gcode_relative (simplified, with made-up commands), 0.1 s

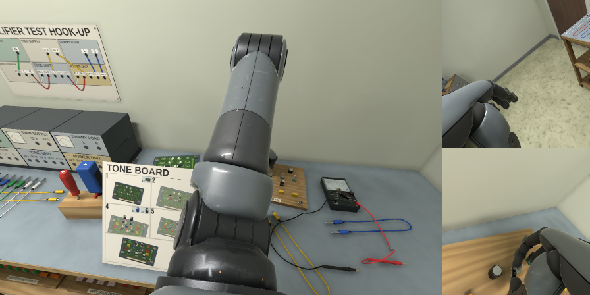R -39 -730 56, 0 -1 -100, -91 -41 0, 6, tips 17 30 107, 25 60 109, 6 44 65, -13 41 58. L 556 242 384, 0 0 -100, -100 0 0, 96, tips 17 13 122, 29 -106 123, 6 -107 125, -18 -107 121. Base. Head -83 35. Camera 61 -87 608, 10 -81 -58, -99 -12 0

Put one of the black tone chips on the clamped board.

T1 G91 G1 X2.3 Y9.9 Z0.6 A-0.1 B0.0 C-4.1 S0.0
